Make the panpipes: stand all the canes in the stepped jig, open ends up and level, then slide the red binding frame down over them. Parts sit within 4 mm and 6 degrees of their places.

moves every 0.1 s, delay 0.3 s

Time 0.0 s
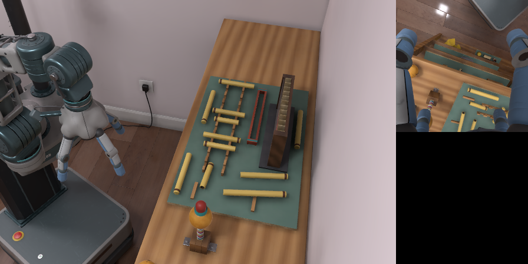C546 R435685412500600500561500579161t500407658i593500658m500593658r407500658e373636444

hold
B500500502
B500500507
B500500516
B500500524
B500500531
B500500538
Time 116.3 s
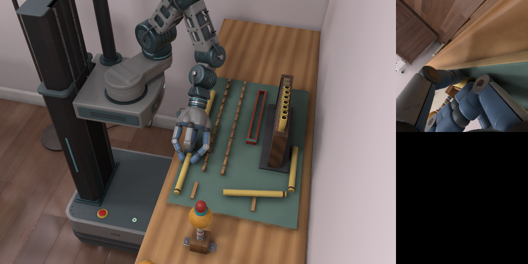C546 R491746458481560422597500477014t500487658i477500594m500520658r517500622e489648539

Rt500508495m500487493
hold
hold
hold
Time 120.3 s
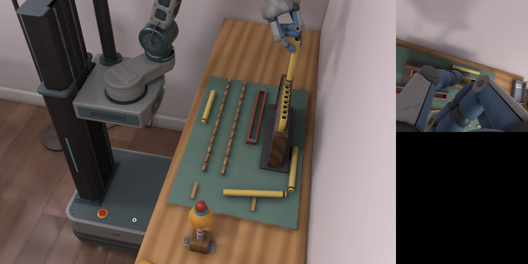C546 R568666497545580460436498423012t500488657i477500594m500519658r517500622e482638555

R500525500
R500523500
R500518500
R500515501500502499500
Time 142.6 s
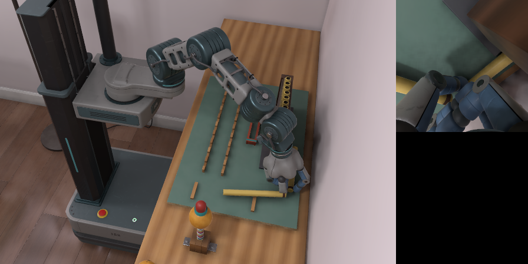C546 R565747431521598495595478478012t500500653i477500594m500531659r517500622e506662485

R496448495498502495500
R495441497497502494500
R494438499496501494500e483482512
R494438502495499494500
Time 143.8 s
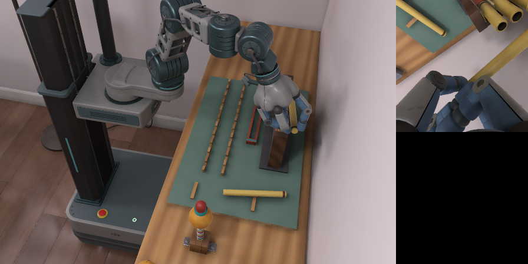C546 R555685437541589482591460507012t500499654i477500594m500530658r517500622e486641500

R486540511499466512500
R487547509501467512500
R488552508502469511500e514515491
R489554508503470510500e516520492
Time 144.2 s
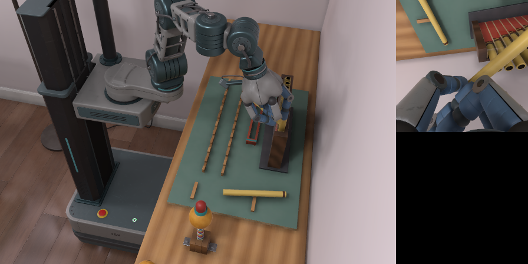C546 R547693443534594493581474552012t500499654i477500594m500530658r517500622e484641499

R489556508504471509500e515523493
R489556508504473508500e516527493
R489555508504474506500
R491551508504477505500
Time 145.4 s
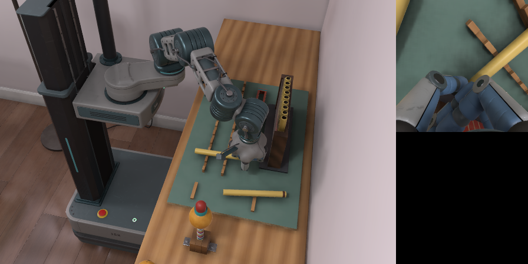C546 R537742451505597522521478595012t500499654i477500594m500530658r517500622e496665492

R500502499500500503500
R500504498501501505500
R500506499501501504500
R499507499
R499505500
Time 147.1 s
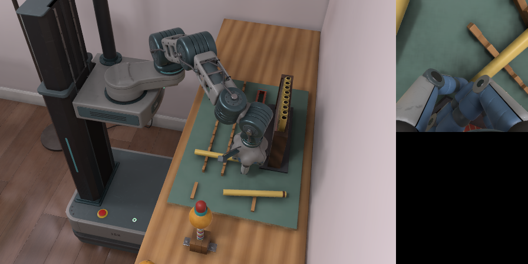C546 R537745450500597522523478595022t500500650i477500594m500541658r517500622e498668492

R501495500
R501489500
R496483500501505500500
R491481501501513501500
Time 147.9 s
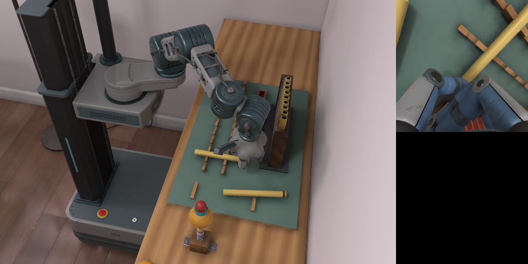C546 R534737451503597523540478589018t500500650i477500594m500537658r517500622e494660492

R484497505504537504500
R484499504504537504500
R485500506504536504500
R485500506504536504500
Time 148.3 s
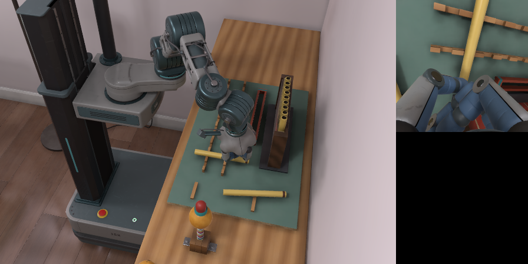C546 R527735452511597524580477555018t500500650i477500594m500537658r517500622e488652495

R486499505504537503500
R486499505504537503500
R485499505504536503500
R485499506504536503500
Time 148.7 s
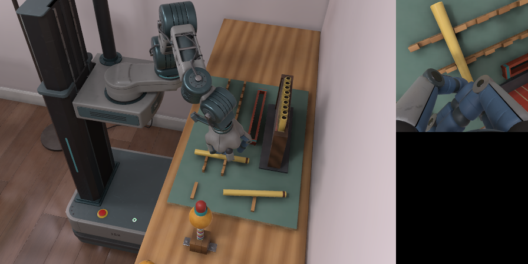C546 R522735454517596522597480511018t500500650i477500594m500537658r517500622e485649499

R485498506504537503500
R485498506504537502500
R485499506504536501500
R485499506504536501500
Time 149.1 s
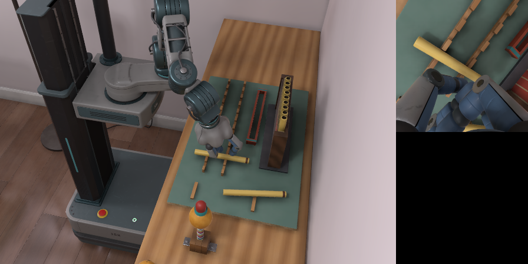C546 R515734457524596515586485452018t500500650i477500594m500537658r517500622e479643508

R485499507505536501500
R485500507505537500500
R485502508504537500500
R485503509505536500500
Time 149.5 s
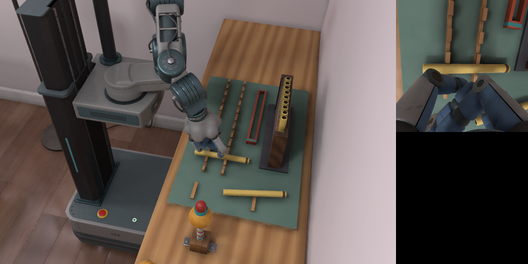C546 R510734459529596507555490417018t500500650i477500594m500537658r517500622e477640514

R486504509505532499500
R488505507504528499500
R491505505503520500500
R495503504502512500500
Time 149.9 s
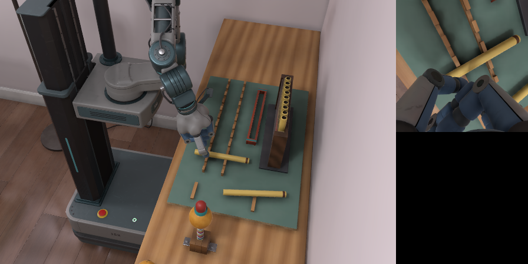C546 R503735462531595497500497400018t500500650i477500594m500537658r517500622e474637525

R497501502
R499500501500502500500
R500500500500500500500
hold
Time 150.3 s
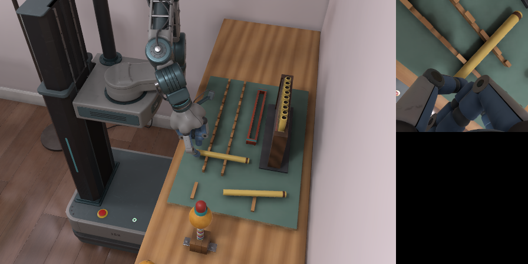C546 R500736464530595494479500402018t500500650i477500594m500537658r517500622e474637528

hold
Rt500488507m500490500
Rt500480507
Rm500491499
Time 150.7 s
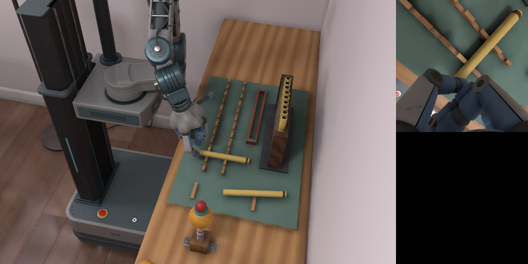C546 R500736464530595494479500402018t500500650i477500594m500537658r517500622e474637528

hold
Rm500498500
hold
hold
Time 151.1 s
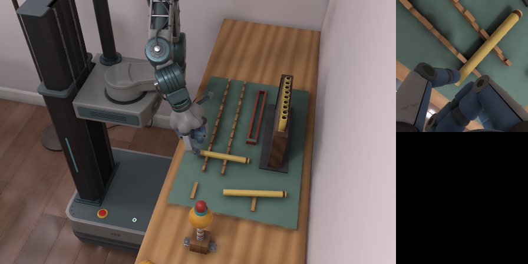C546 R500736464530595494479500402027t500482657i477500594m500528658r517500622e474637528

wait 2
R500506500
R501512500
R501514500
R500513501
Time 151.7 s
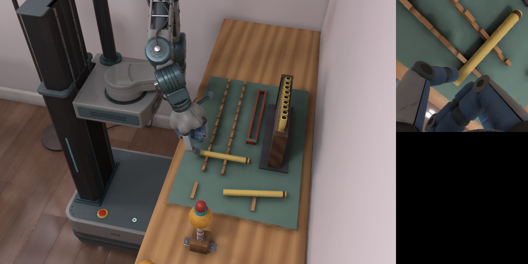C546 R500737464530595494479500402028t500480657i477500594m500527658r517500622e474637527

R500511500
R500510500e498505496
R500506500
hold
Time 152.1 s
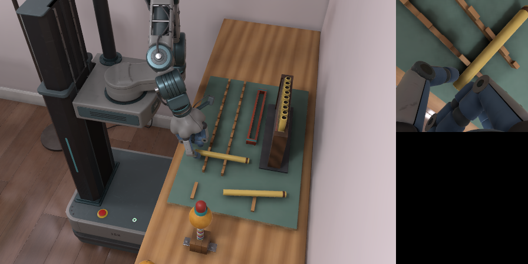C546 R500743464530595494479500402027t500480657i477500594m500527658r517500622e474638524

hold
hold
hold
Rt500508500m500491500
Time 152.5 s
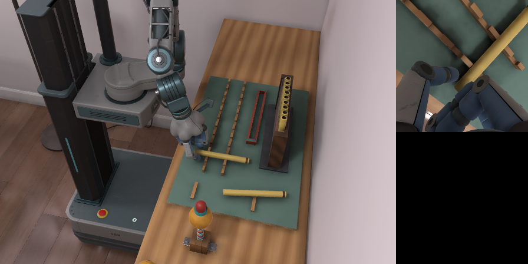C546 R500744464530595494479500402028t500480657i477500594m500527658r517500622e473639524

hold
hold
hold
Rt500504500m500495498
Rt500505499m500493497
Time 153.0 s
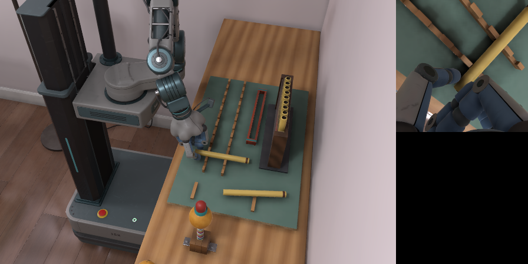C546 R500744464530595494479500402015t500486657i477500594m500521658r517500622e473639524

Rt500506499m500491496
Rt500507498m500489495
Rt500507497m500487494
Rt500507495m500486493
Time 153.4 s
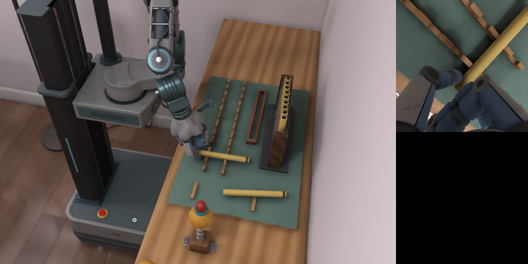C546 R500744464530595494479500402014t500487658i477500594m500520658r517500622e473639524

hold
hold
hold
R500497499500499502500
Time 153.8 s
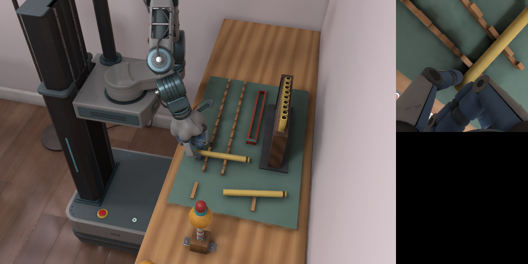C546 R500744464530595494479500402013t500488659i477500594m500520658r517500622e473639524

R501493498500498505500t500501499m500498499
R502486496500497510500t500502499m500497499
R502480493499495514500t500503499m500496499
R504475487496490517500t500505498m500494498
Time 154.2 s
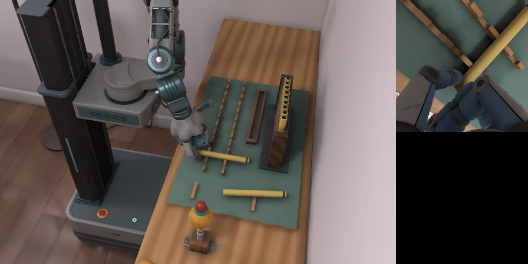C546 R500744464529595494480500402013t500488658i477500594m500519658r517500622e474639524

R506473482493485520500t500506498m500492497
R509473480490481520500t500507498m500490496
R512474480488479519500
R514477479486476518500
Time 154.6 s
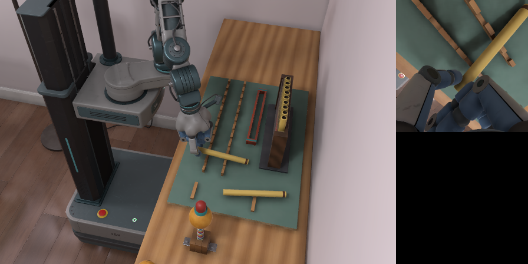C546 R500735459509599492492493401014t500487658i477500594m500520658r517500622e479638527

R515479478484473517500t500500498m500497498
R517480480483471515500m500495497
R518482483482470513500t500501496m500493496
R518485484482469511500m500491496
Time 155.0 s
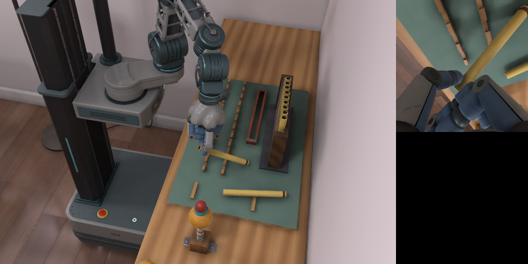C546 R505724450488596473527477407013t500488659i477500594m500520659r517500622e485639529

R518487486482468509500t500505497m500490496
R520485490482468507500t500507499
R523481496482468507500
R527471504482469508500
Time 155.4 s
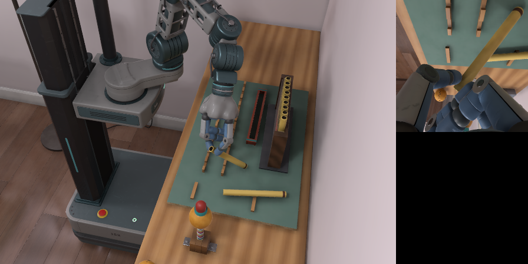C546 R512717443489585449563466430014t500486656i477500594m500519657r517500622e485639533

R529462513483472509500
R530456522484476509500
R530454528486479510500
R528454532488482509500
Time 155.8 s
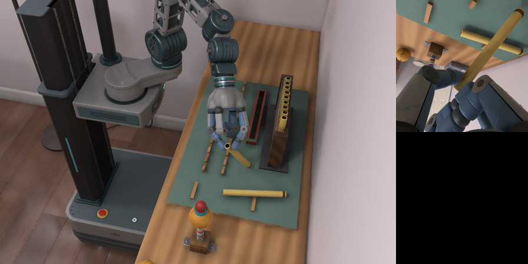C546 R524706441512567427591464482013t500487658i477500594m500519658r517500622e477636545

R527455536489484508500
R526456539489486506500
R525457541490487505500
R523458543491488503500
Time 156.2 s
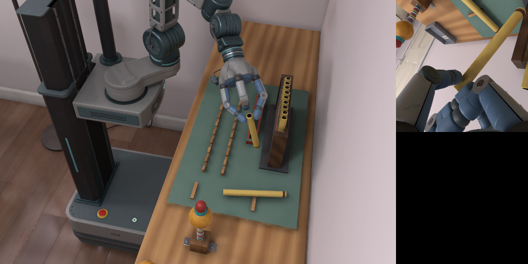C546 R535689451525556421596475513013t500487658i477500594m500519658r517500622e472636553

R522460545492489502500
R522463548492489500500
R524466550492489499500
R526473552492490499500e497500512
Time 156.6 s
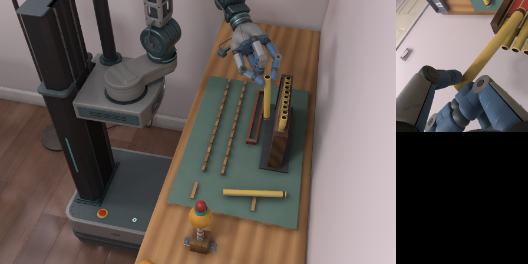C546 R547668471539545420592486537013t500487658i477500594m500519658r517500622e463636562

R529483552492491500500
R531497545492493501500
R530509534493495502500
R524513521495497502500
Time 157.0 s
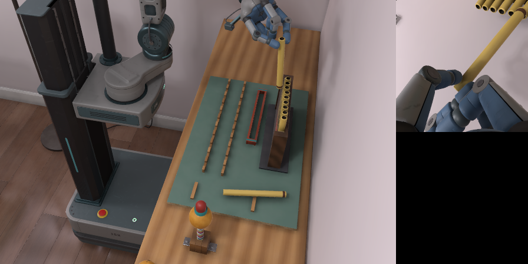C546 R557655493551536422585491552013t500487658i477500594m500519658r517500622e461636567

R515510512496498502500
R506505504
hold
hold
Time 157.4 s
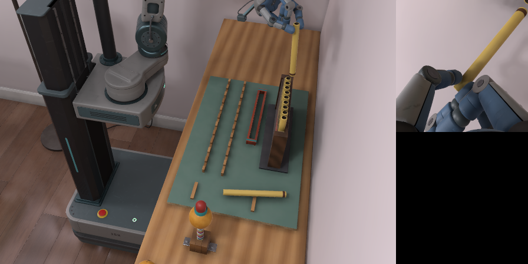C546 R568657506556530422582498558013t500487658i477500594m500519658r517500622e468636569

R500500499
hold
hold
R500499499503500502500
R500498500506500504500
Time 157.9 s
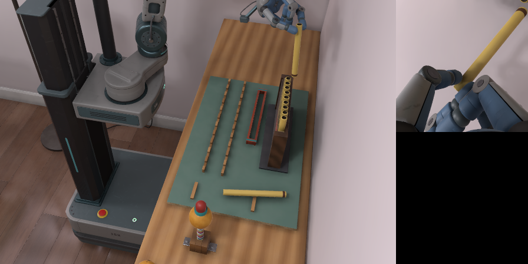C546 R569658507556530422581500558013t500487658i477500594m500519658r517500622e468637569

R501498499507500505500
R500498500507500505500
hold
R500499500502500502500
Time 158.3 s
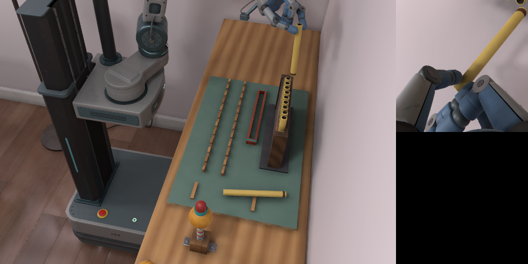C546 R569658507554536424581499558013t500487658i477500594m500519658r517500622e469637568

hold
hold
hold
R500507500500500499500
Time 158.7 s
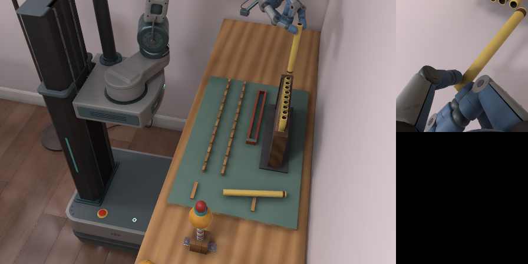C546 R569657507553542426581500558013t500487658i477500594m500519658r517500622e471637567

R500515500
R500523500
R500527500
R500525500
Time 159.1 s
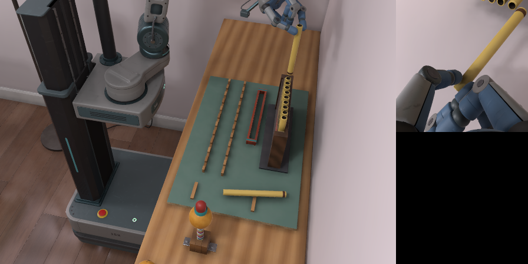C546 R569660507553542426581499558013t500487658i477500594m500519658r517500622e470637567

R500520500
R500518500500502500500
R500520500500505500500
R501527502501510500500
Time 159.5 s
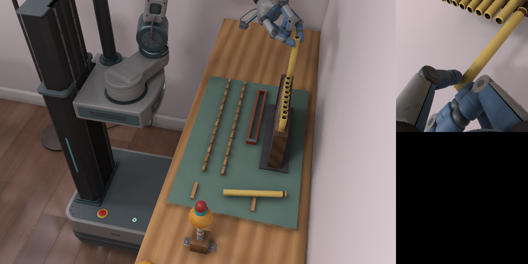C546 R570671507553542426581499558013t500487658i477500594m500519658r517500622e470637568

R502534502500515500500
R503538502500517500500
R503540502500517500500
R502539501500515500500
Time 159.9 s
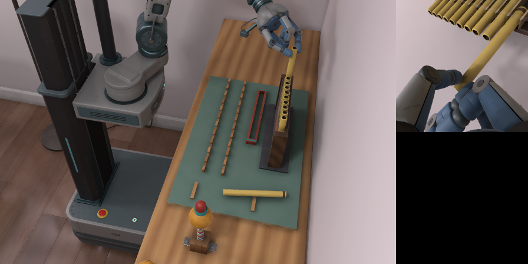C546 R569680507545542421587499549013t500487658i477500594m500519658r517500622e475638569

R501536500500511500500
R500527500e517516506
R500518500e507510504
R500509500500500500500
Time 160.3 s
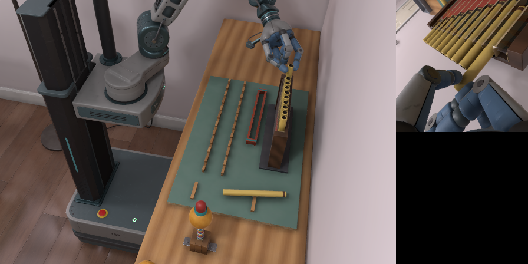C546 R570698508525542413596499527013t500487658i477500594m500519658r517500622e496648573

R500503499
hold
Rt500502499m500498499
Rt500503498
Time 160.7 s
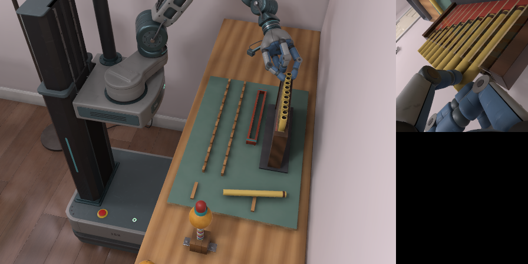C546 R570703507523542412597499525013t500487658i477500594m500519658r517500622e498651574

Rt500488498m500508499
Rt500489498
Rt500489497m500507499
Rt500496500m500504500
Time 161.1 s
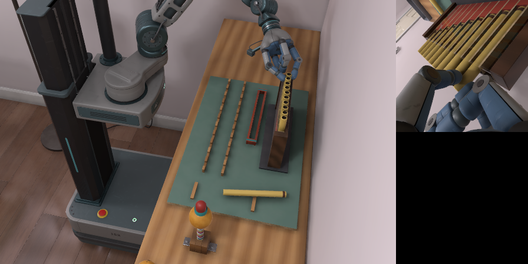C546 R570703507524542412597499525016t500486657i477500594m500521658r517500622e498651574

Rt500502501m500501500
Rt500504502
hold
Rm500499500
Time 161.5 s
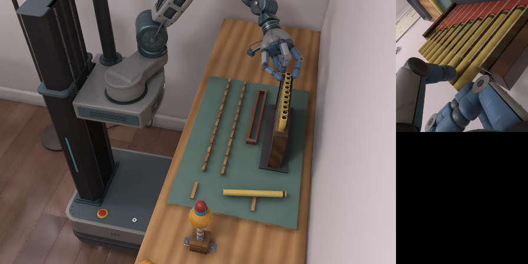C546 R570703507524542412597499525033t500476656i477500594m500527657r517500622e498651574

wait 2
R500496503500500501500
R499490505
R498481502501501497500
R498473495504505491500
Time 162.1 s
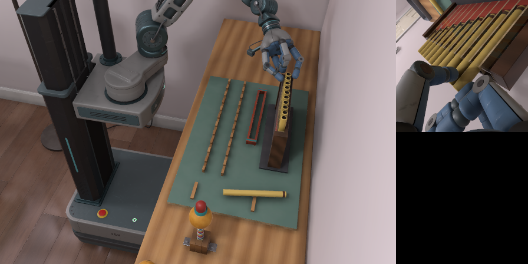C546 R570703507523542412597499525028t500479657i477500594m500526657r517500622e498651574

R496471482508510483500
R494475471512514477500
R491481462514517475500
R489487458515518475500
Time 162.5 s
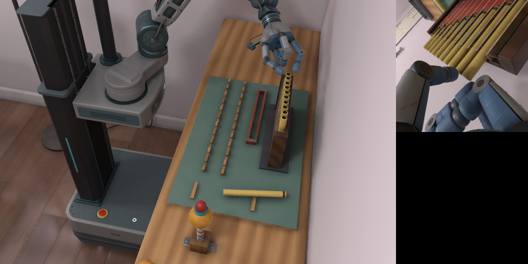C546 R569695508523543413597494523028t500479657i477500594m500526657r517500622e496649574

R487493456515519475500
R485497454515520476500
R484501453515521478500
R483504453515521479500
